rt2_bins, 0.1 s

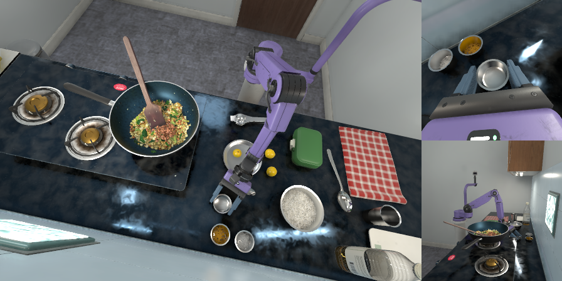R 603 -71 31, 76 -32 -57, -39 -92 -1, 65. Camera 702 -162 754, -42 0 -91, -19 98 9

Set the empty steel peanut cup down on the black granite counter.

0 128 128 128 128 128 128 0
